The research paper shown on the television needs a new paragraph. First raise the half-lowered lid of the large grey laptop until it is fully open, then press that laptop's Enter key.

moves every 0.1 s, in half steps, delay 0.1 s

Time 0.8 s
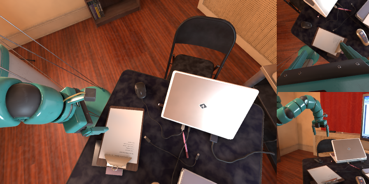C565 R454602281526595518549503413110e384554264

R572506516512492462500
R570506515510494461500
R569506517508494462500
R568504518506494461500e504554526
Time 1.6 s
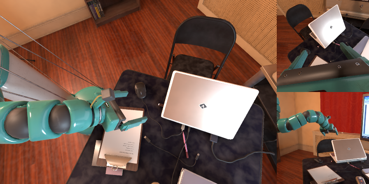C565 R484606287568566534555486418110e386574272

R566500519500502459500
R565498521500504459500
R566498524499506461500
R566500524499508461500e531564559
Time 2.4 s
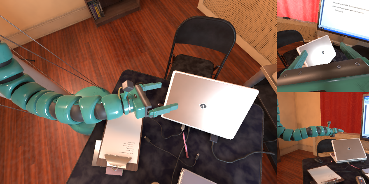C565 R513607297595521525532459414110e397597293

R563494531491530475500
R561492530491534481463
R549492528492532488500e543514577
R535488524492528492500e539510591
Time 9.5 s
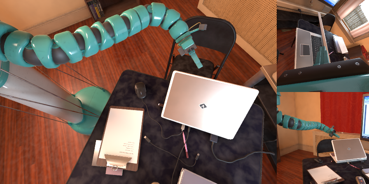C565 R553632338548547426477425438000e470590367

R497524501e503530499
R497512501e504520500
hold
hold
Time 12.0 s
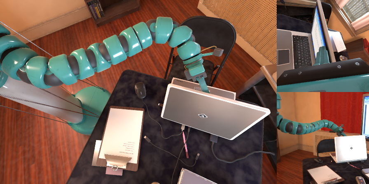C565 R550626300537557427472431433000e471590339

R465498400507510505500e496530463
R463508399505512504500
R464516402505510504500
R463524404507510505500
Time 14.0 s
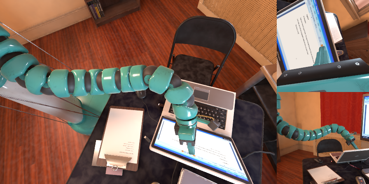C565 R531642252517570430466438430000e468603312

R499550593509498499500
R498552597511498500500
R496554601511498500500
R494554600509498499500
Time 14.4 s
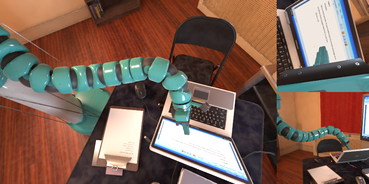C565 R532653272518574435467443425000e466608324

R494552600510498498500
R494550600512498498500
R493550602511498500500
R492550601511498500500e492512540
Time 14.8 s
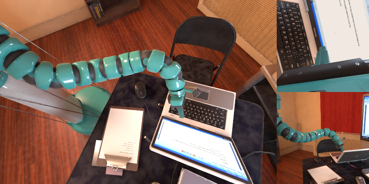C565 R531665293520578441467449421000e463613336

R491548596512498498500e489512536
R491538577509498499500e494510528
R493524551504498500500e497506518
R496508524503498499500
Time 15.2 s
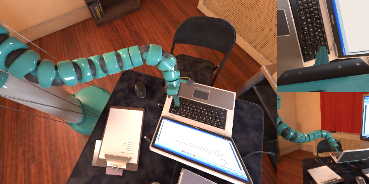C565 R530674311521582446468454417000e461616344

R499500508
hold
hold
hold
hold
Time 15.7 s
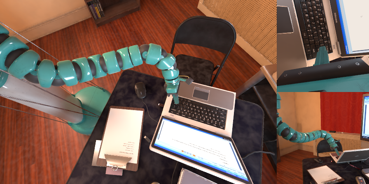C565 R530675313521582447469455417000e461616345

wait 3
R498508499
R498520499
R498524499
R497520501
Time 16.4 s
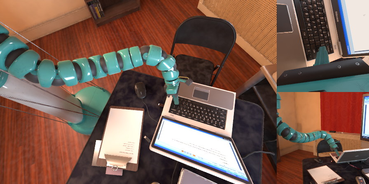C565 R530678312521582447469455417000e461617345

R497514503
R497510503
R497510501
R497508501
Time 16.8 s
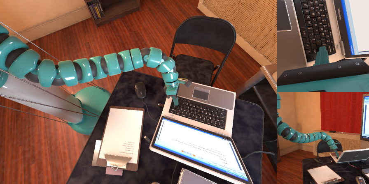C565 R530681312521582447469455417000e461619344

R497504501
hold
R497492501
R497484501
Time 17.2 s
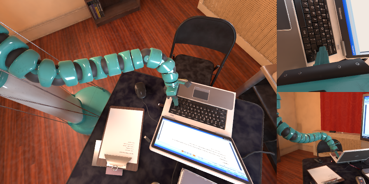C565 R530682312521582447469455417000e461620344

R497474501
R497466501501500498540
R499448502501500498540
R497428501500500500540
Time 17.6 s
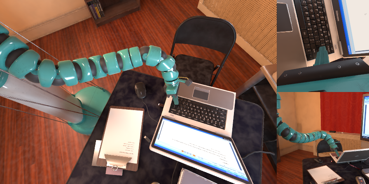C565 R530677313522583448469455416000e460618345

R489408506498500499540
R479400519498500499540
R468398530498502499540e484468558
R457406538499502502540e481472566
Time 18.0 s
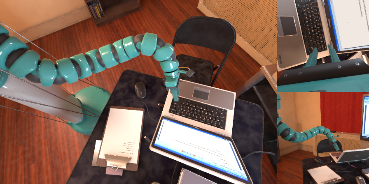C565 R527658315523582448469455416047e458611351

R460426537499500502540e483476556
R467450527499500502535
R481472514
hold
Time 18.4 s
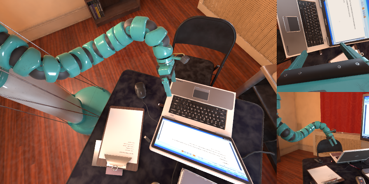C565 R520644321522583448469456416110e454606363

hold
hold
hold
hold
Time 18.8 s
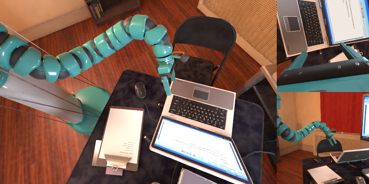C565 R520644321522582448469455416110e453605364

hold
R497498501
hold
hold
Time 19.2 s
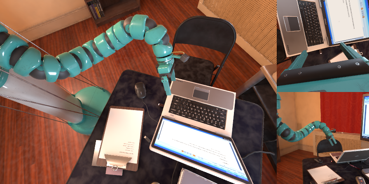C565 R520644321522582448469455416110e453605364

hold
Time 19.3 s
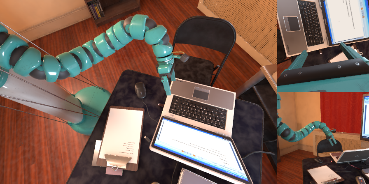C565 R520644321522582448469455416110e453605364

hold
hold
hold
hold
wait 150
done
